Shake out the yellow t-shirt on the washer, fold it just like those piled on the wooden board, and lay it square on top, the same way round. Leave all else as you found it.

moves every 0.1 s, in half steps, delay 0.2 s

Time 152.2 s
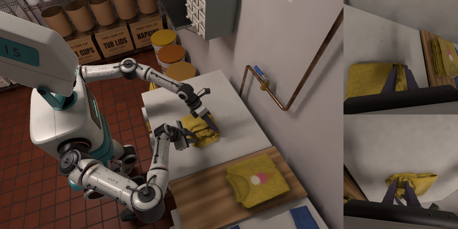C555 R502732375546583533473478594028e466652282 L530733386551580468530448420025e429666440

R496482499492500502506 L498480498500500500506
R496482499492500500500 L498480498
R496482501492500500510 L496478501500500500510
R497480503489500498500 L495474505502500502500
R497476507485500497510 L495470505505502503510
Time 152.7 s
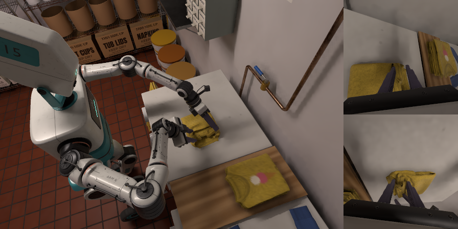C555 R501727375546585527473484595049e466649284 L530728385551580468531448420045e429663441

R498474509481500498500 L495468507
R497476507483500498500 L495472507503500503500
R498488502489500498500 L497484507
R500496500
hold
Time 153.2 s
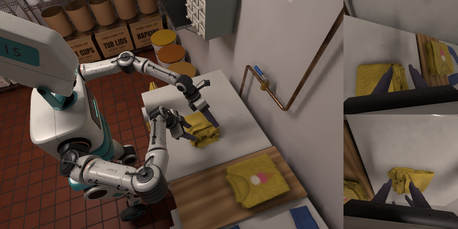C555 R500721376548586516473498596060e468643293 L528720387549582470531451419056e429658442

L500500500
R500502502502500500460 L500502500500500500460e498494500
R502508502504500501460 L501510496500502500460
R504514501507500503460 L500518492498502498460
R506518501509500504460 L500522490496500499500
R507516503509500504471 L503520493496500499473
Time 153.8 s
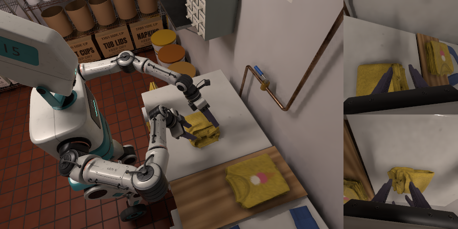C555 R500722377548586516473497596059e469642293 L528720387549582470531451418056e429658442

R507514503509500504500 L502522491
R505516503507500505500 L500522492498500498500
R502520502 L501520494
R500522502 L502520498
R500522500 L502520498
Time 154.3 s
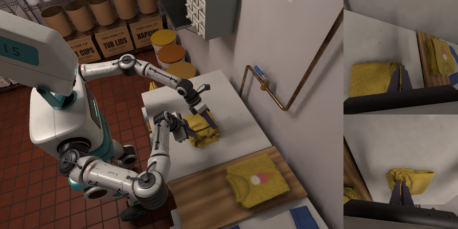C555 R502726377544587523473488596006e468646290 L529726385550580467530449420006e429662442

R501520496 L501520496
R504514489e497502488 L502512489498500498500
R504506483e493496487 L505504485493500497500
R506500480 L506500480493500497500
R506500480 L506502480493500497500
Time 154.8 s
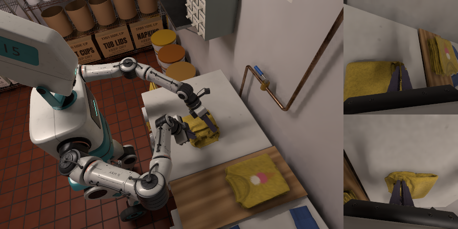C555 R502731376544587523473488596006e469649289 L529731383550580466530448420006e429665440

R508500480 L507502478493500497500
R508502480 L505502478493500497500e503500485
R506502480 L506500480493498497500e503500487
R506504480 L506500482495498497500
R506504480 L506504480495500497500
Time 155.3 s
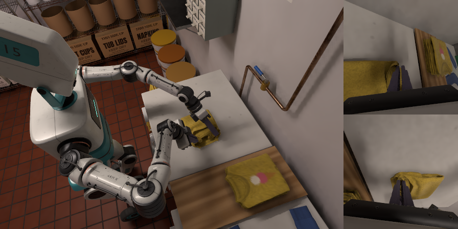C555 R504732371544587523473488596006e467649285 L531732377552576461529442424006e429668437

R506504480 L506502480493500495500
R506504480 L506504482493498495500
R506504480 L506502482495498495500
R506504480 L506502480495498495500
R506504482 L504502481493498497500
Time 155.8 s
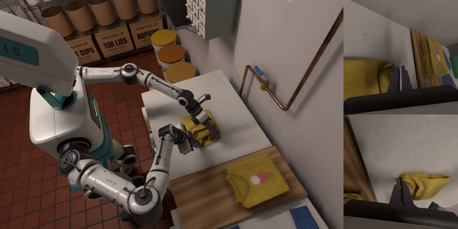C555 R506733366544587523473488596006e464650280 L532732372555572458527437428006e429670435

R506502482 L504502483493498497500
R506498480 L505498485495498497500
R504482483 L501482487497500497500
R503466485 L498466490
R501456487 L495456495
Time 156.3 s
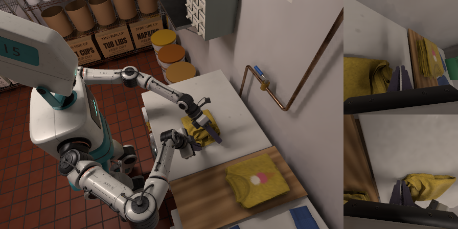C555 R508733360544587523473488596006e462651275 L534733368558568455527432432006e429673432

R499462488 L495462495
R500478492 L497478497
hold
hold
hold
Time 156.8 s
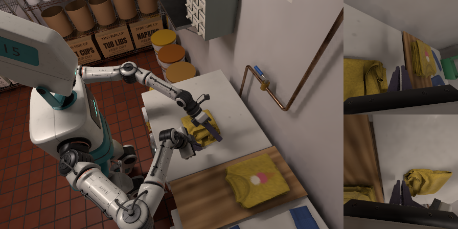C555 R508724357544587523473488596006e458649271 L533724366559567455526432432006e430667435

R502498502501498504500 L485494536e498482548
R507496503500496508500e504488509 L472488570498500502500e491470590
R508494507498496511500 L468486587e483472598
R508494507498496511500 L465488583
R507496503498496511500 L465488583500502502500
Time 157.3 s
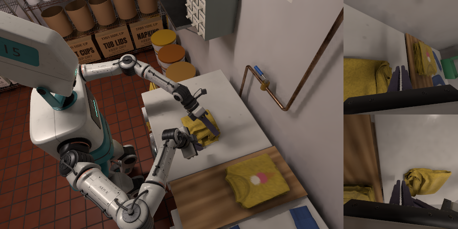C555 R509724357540589524472487595006e459648271 L529722375558567454526431432006e429664444

R508494507499496513500 L466490579499502504500
R514496526499496515500e508496510 L468502570501502504500e471496562
R522502544497494515500e533492558 L470520560501502504500e474502549
R527504556496494517500 L473526555503504503500
R525502558498494517500 L473528555
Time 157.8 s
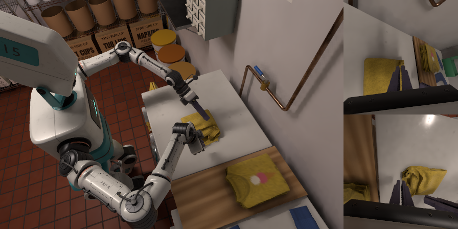C555 R512723361528593524470485594006e461646276 L520721396557568454527432432006e421660466

R524504554498494517500 L473528553503502503500
R524504552497494515500 L476528548503502505500
R517510548497496513500 L485530532
R511518541496496511500 L493532514
R510520535498496511500 L498534502e500514498
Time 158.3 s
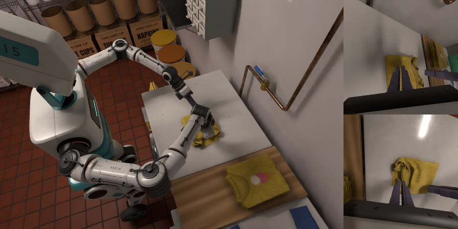C555 R518724376511597522467483593006e471646297 L513728410554571455527434430006e414664477

R509520531498496509500 L500530502e503512495
R506522519 L500520500e500508498
R502524508 Le498502500
R502524500 L500502500500500500500
R502522498500500500500
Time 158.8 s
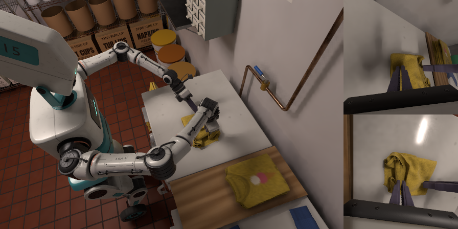C555 R520730384503598519465483592006e474651311 L513735411553571454527434430006e413668477

R502516491
R504506483
R507504478
R507504478
R507504478
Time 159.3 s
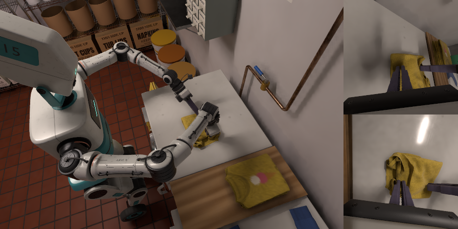C555 R521734382503598520465483592006e474653310 L513735411553571454527434430006e413668477

R505502478e497496484
R505504478e497494488
R506504480
R508504480
R507504478
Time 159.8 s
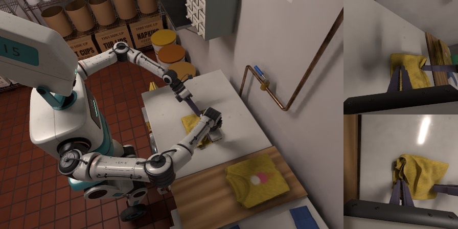C555 R522735376503598520465483592006e474653306 L513735411553571454527434430006e413668477

R507504476
R507504476
R507506478
R507506478
R507504476
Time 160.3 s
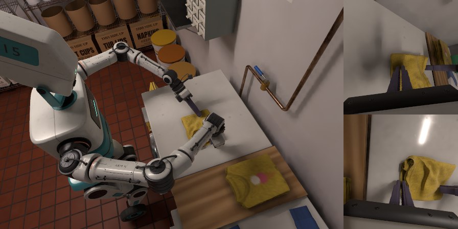C555 R525736370503598520465483592006e473654302 L513735411553571454527434430006e413668477

R505500478498500500517
R501482485494500499500
R498460490488500501534
R496448493486500501500
R495452495486500501500e498466519
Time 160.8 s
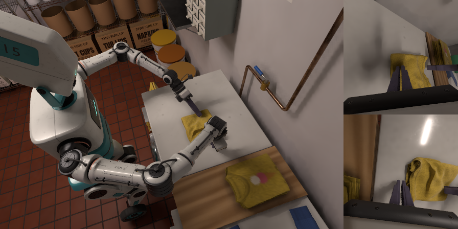C555 R526734364503599517465485593006e473654300 L513735411553571454527434430006e413668477

R497470497
hold
hold
hold
hold
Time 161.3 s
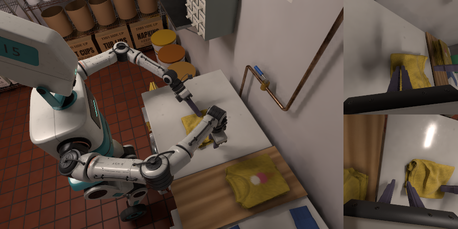C555 R525725363503600509465492594040e472648303 L513735411553571454527434430006e413668477

hold
R491508514500500502506
R480516531501500506512
R476518538500500508500
R477518536500502508500
R485522524
R492530512
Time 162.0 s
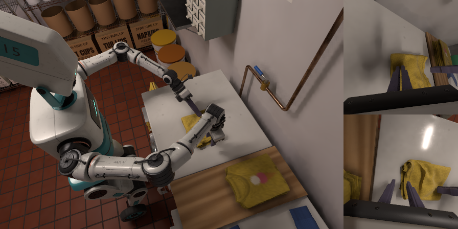C555 R521728369499600509466491593048e473650307 L513735411553571454527434430006e413668477

R495532505
R497530505
R497526503e500506502
R498520502e501502504
R500516502
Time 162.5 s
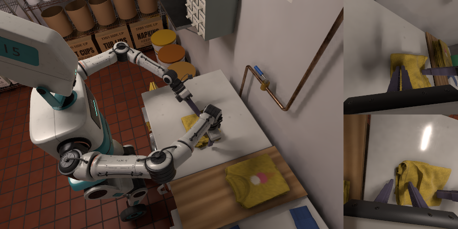C555 R519736372497600509467490594052e474653309 L513735411553571454527434430006e413668477

R502514500
R502510500
R500504500500500500494
hold
R498502502500500500489
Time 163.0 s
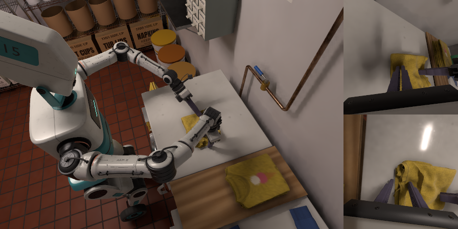C555 R519739373497599510467490594052e474655310 L513735411553571454527434430006e413668477

R499502504
R499502504500500500494
R499502504
R499502504498500500494
R497502505
